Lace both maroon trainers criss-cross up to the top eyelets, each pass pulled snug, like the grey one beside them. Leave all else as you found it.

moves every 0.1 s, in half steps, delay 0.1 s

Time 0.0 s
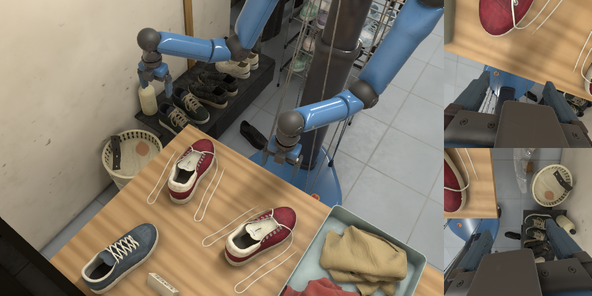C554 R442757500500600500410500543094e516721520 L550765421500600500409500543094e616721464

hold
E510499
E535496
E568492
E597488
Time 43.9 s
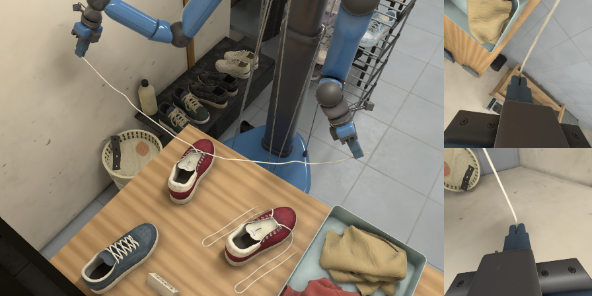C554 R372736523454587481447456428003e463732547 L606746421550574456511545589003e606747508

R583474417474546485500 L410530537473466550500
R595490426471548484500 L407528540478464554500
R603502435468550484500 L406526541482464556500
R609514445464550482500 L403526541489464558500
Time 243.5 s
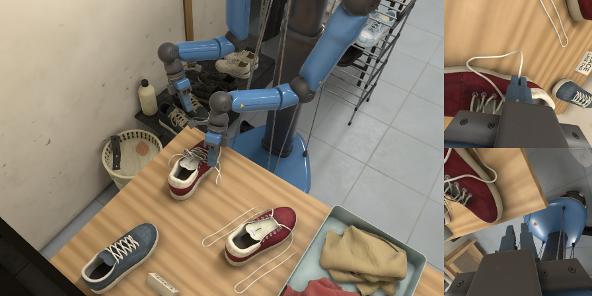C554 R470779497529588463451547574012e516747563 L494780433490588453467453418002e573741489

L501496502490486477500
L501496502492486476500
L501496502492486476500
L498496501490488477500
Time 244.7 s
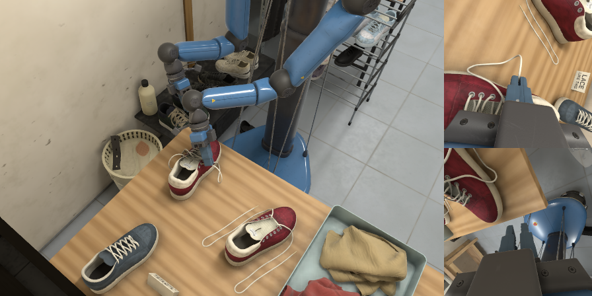C554 R470779497529588463451547574012e516747563 L491780434523580445466454418002e555733488

L493506500504508512500
L493504500503504508500
L492502503501502504500
L492502503500502503500
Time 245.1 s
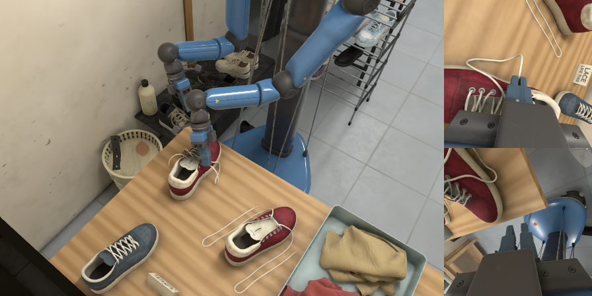C554 R470779497529588463451547574012e516747563 L489781434515583447466453418002e557734488

L494504499504508512500
L498504497510512523500
L502502499508508517500
L502502499502504506500
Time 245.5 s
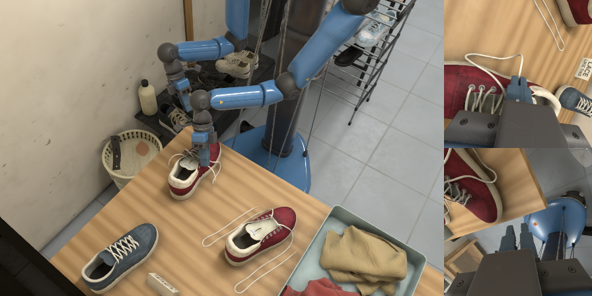C554 R470779497530588463452547574012e516747563 L488782434504586449466453418002e562737488

hold
hold
hold
hold
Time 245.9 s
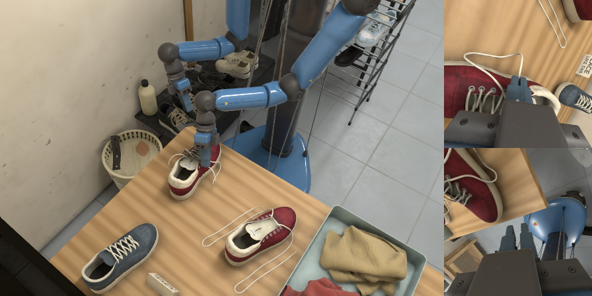C554 R470779497529588463451547574012e516747563 L488782434501586450466453419002e564737488

hold
hold
L500500500
hold
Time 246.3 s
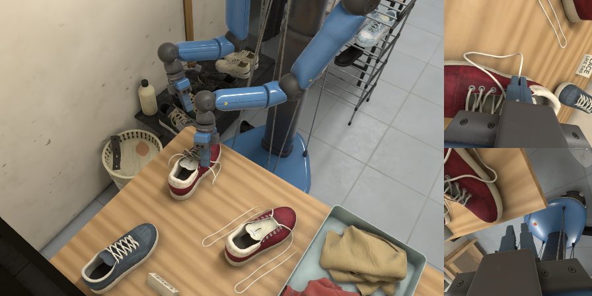C554 R470779497529588463451547574012e516747563 L488782434501586450466453419002e563737488

L500500500500500500510
hold
hold
hold
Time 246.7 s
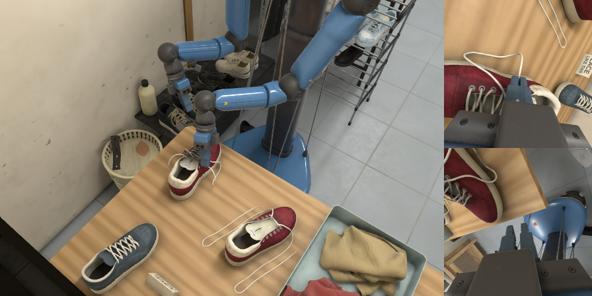C554 R470779497529588463451547574012e516747563 L488782434501586450466453419002e563737488

hold
hold
L502492506502500499500
L504474519503504498500
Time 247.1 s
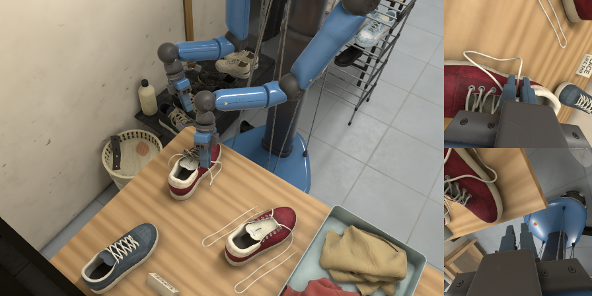C554 R470779497529588463451547574012e516747563 L488782434501586450466453419012e564737488

L520462533510516497500
L559462545525538494500
L593468553536560491500
L606470558535574494500
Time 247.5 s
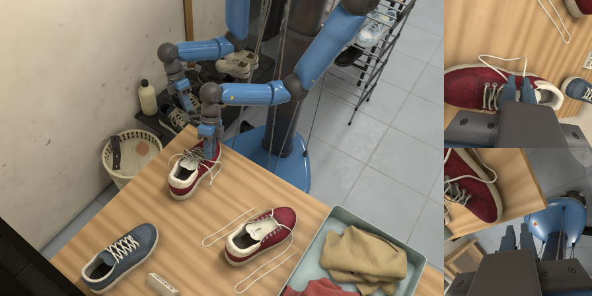C554 R470779497530588463452547574012e516747563 L497774442495592462448465422012e575742491

R501496494504504502500 L602478559530580500500
R495486484516514508500 L589494558523584510500
R489474466524528519500 L576512558514584519500
R484464442527542532500 L563530557509578528500
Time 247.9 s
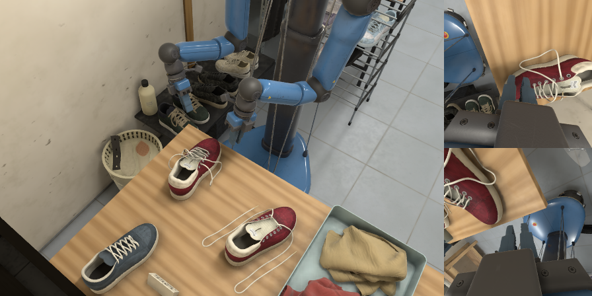C554 R470777495525591467454542578012e515747562 L515771453479597487414476454012e592746496

R487460427524532545500 L550538553504564532500
R503470420513490550500 L534532539500544527500
R515486421508450547500 L518520524499524518500
R519500433508428537500 L506510511499510508500
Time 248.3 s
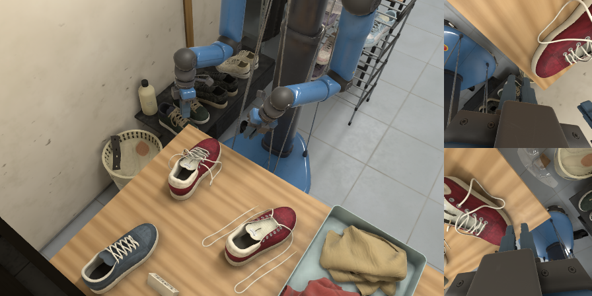C554 R468770480491598480458515589012e509747555 L527778464457590505410457497012e612746509

R521506444508420531500
R521508452512420529500 L500500500500500500500
R522508453513422528500
R524506452513422528500
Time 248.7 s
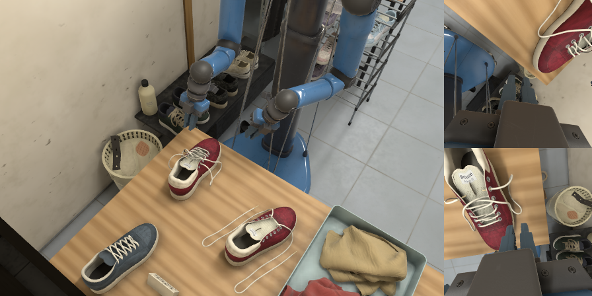C554 R473771467478595478415492551012e508746550 L527779466454588507411454501012e615745511

R524506452514420529500
R525508454517420530500
R522508453517422530500
R522508453516424531500
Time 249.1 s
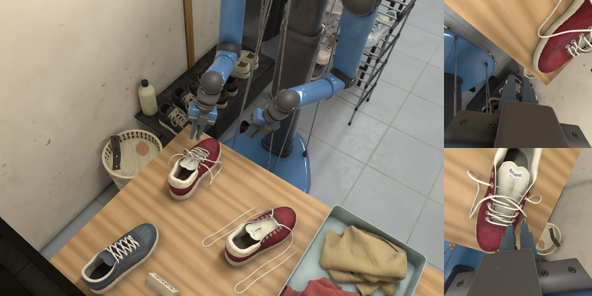C554 R479773455471592473407467485012e509746544 L528779466454588507411453501012e615745511

R522508453517424532500
R523506455520424533500
R523506458518428531500
R518506461516436528500
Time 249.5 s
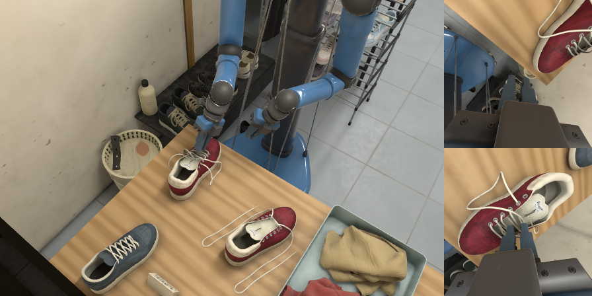C554 R483774446467589469436454438012e510745541 L528779466454588507411454501012e615745511

R514506469512450523500
R510502480508466517500
R506500488504480509500
hold
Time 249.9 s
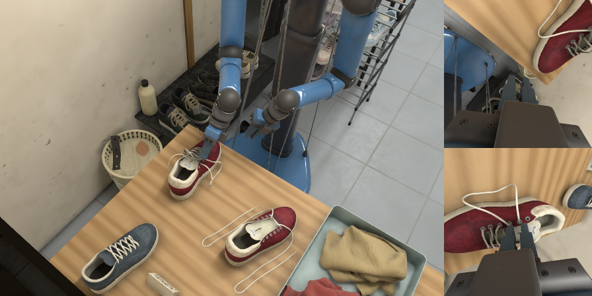C554 R487776439464586464475454415012e511744537 L528779466454588507411454501012e615745511

R500500500500498500500
hold
hold
R485498496500502500503
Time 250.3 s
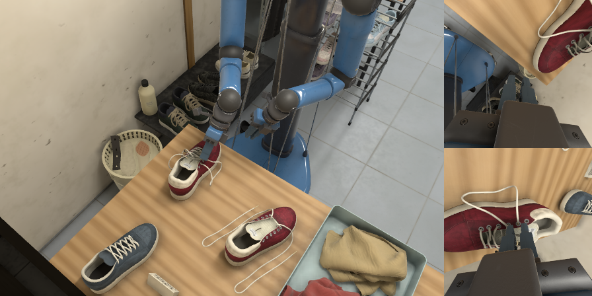C554 R487776438464586463477454414012e511744538 L528779466454588507411454501012e615745511

R468498494500506500500
R457500493498508501500
R454502492498508501500
R470508490
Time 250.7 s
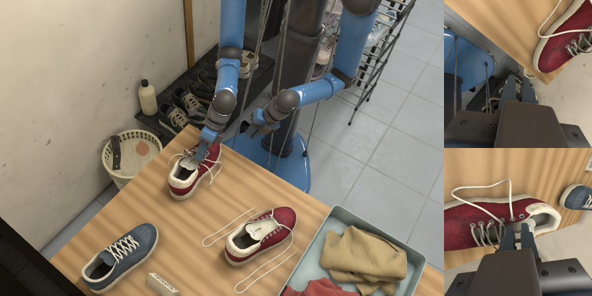C554 R481776437463586464474453415015e509744536 L528779466454588507411454501012e615745511

R490514490500502500500
R503516500
R508514511
R509510518
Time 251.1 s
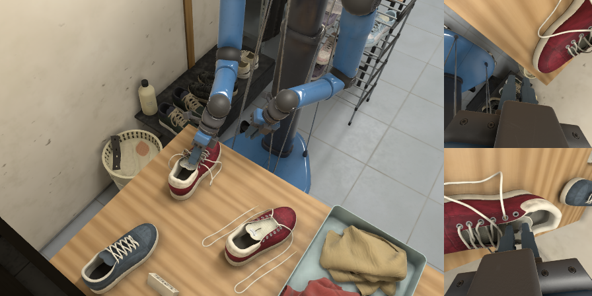C554 R477778436462586465472453416015e509743534 L528779466454588507411454501012e615745511

R508508517
R504508509
R501506502
R499506496 L500500500
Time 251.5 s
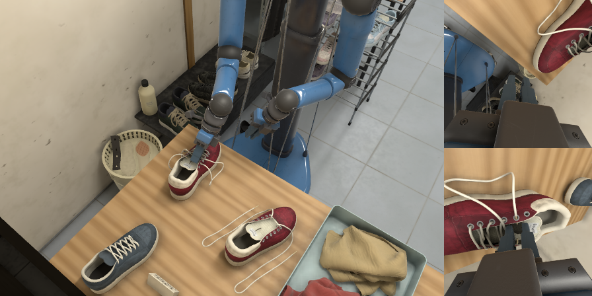C554 R478780439462585465472453416015e509744538 L528779466454588507411454501012e615745511

R498508494
R499506496
R499502496500500500485
hold
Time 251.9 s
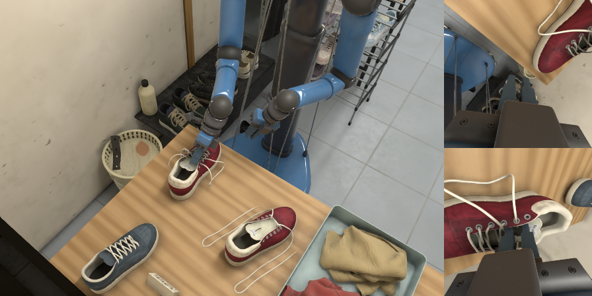C554 R478782438462586465472453416015e509744537 L528779466454588507411454501012e615745511

hold
hold
hold
hold
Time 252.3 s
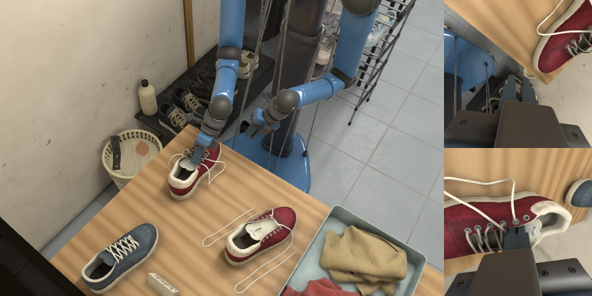C554 R478782437462586465472453416002e509744537 L528779466454588507411454501012e615745511

hold
R497500500
R494500499
R493500500
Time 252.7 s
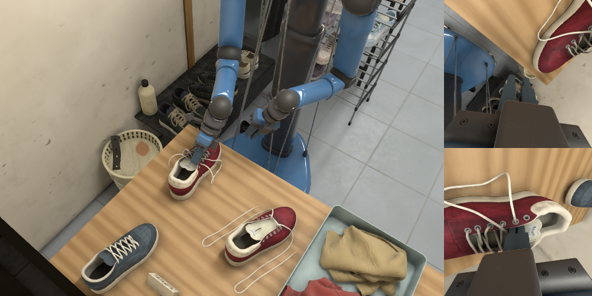C554 R478782437462586465472453416002e509744537 L528779466454588507411454501012e615745511

R492500503501502502500
R492498503503506510500
R495496504504510519500
R496494505507512522500
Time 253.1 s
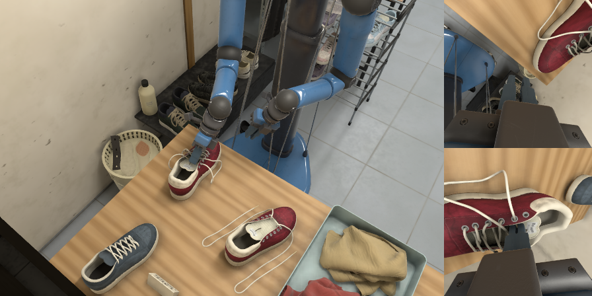C554 R476782438459585467472453416002e509744536 L528779466454588507411454501012e615745511

R492492506508512521500
R488488504506506515500
R482486506
R473482510500498503500
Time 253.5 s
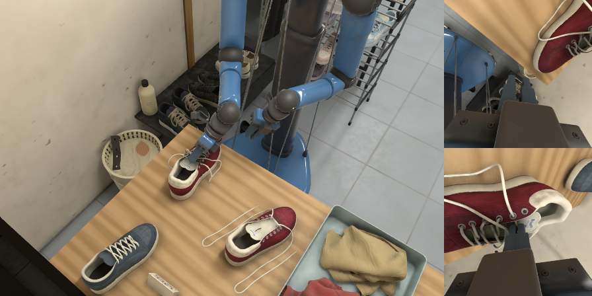C554 R475780439444579474473454416002e511743533 L528779466454588507411454501012e615745511

R465480514
R456484518500500500500
R453490521
R458498517
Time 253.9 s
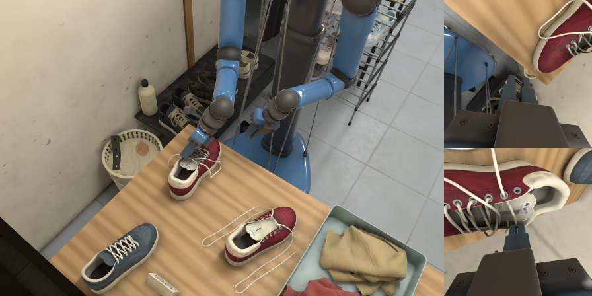C554 R467777442444579474474453416002e509744535 L528779466454588507411454501012e615745511

R467502512500500500511
R483502508
hold
hold
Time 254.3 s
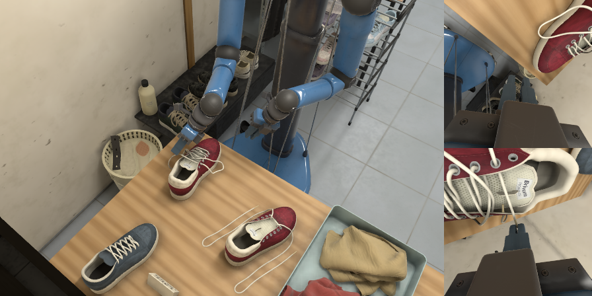C554 R460777445444579474474453415002e507744537 L527779466454588507411454501012e615745511

hold
R500500500
R502500499504502499500
R510500497528512484500
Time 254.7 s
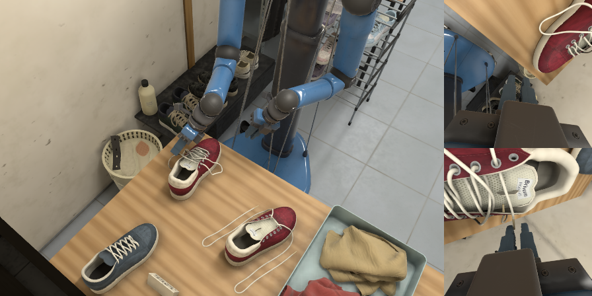C554 R460777445444579475473454415013e507744537 L528779466454588507411454501012e615745511

R524500495550522473500
R530502487538514477500
R530510483512498486500
R526510488493488488500
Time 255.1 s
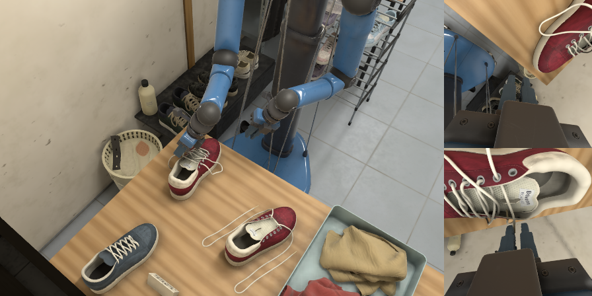C554 R465778443456590500461481410013e505738521 L527779465454588507411454501012e615745511

R522506493486486485500
R515504496484484482500
R511502494484484482500
R506502498489490488500
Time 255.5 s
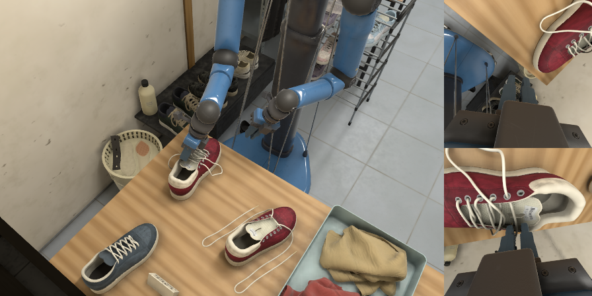C554 R469779441465593489467477408013e505739524 L528779466454588507411453501012e615745511

hold
hold
hold
hold
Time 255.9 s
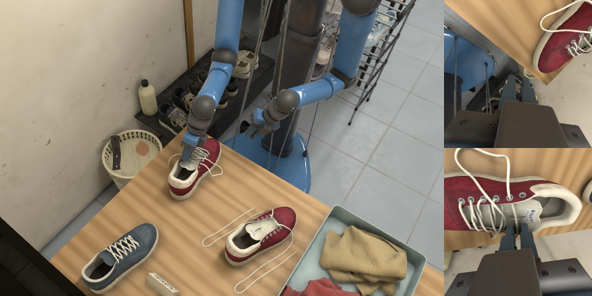C554 R470779441471594483470474408013e504741527 L527779466454588507411454501012e615745511

R500500500
hold
hold
hold
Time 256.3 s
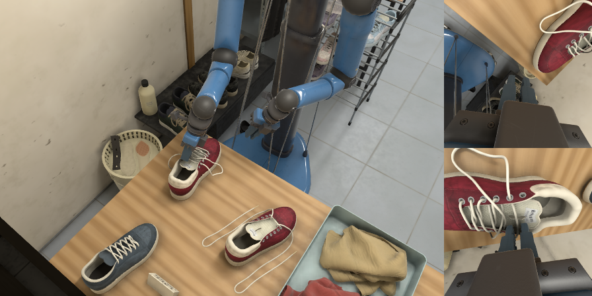C554 R470779441471594483470474408013e504741527 L528779466454588507411454501012e615745511

hold
hold
hold
hold
